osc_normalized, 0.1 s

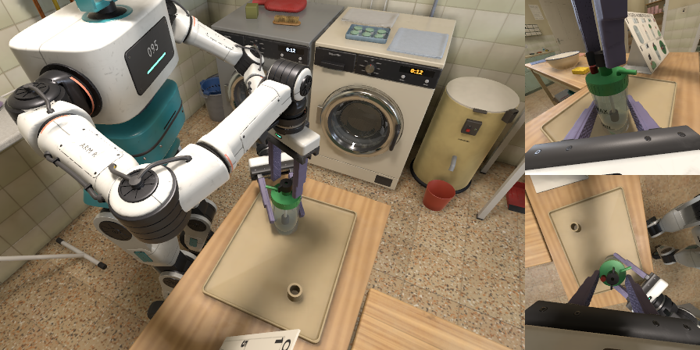R 466 -139 173, 0 0 -100, -77 64 0, 61. L 469 -146 63, 37 -87 -34, -92 -39 0, 66. Base. Camera 520 -623 703, -15 68 -72, 98 18 -4

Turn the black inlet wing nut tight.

[0.000, 0.000, 0.000, 0.000, 0.000, 0.000, 0.68, 0.000, 0.000, 0.000, 0.000, 0.000, 0.000, 0.11, 0.000, 0.000, 0.000]
